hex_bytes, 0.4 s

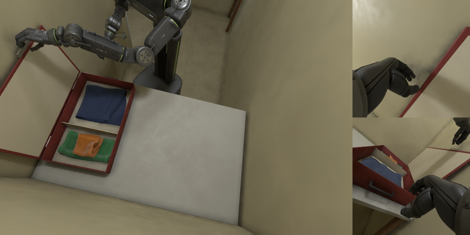R -353 945 754, -20 91 -36, -42 -41 -81, 44, tips 12 11 105, 17 67 106, 3 68 105, -11 68 102, -23 69 92. L -545 628 524, -71 64 -31, 69 71 -13, 18, tips 13 -24 104, 18 -55 105, 4 -55 105, -10 -56 102, -24 -57 92. Base. Camera 1097, 9 93 35, 99 -10 0

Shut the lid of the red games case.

80080080080080080075A80080080080080080080080080080080080080080080081F7BC85B800800800C68800800800800800800800800800800800800800800800800800800
